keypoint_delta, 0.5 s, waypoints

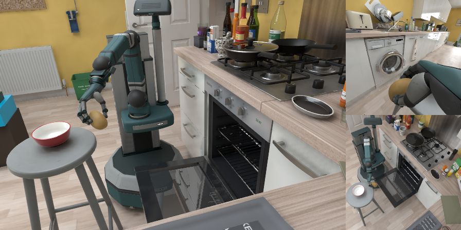R -309 409 847, 38 81 -46, -76 -1 -65, 48, tips 14 18 124, 21 79 125, 5 85 125. Camera 1255, -2 44 90, 100 5 0

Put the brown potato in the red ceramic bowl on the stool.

R397469490462522511478523536t503519496i499489498m501492499
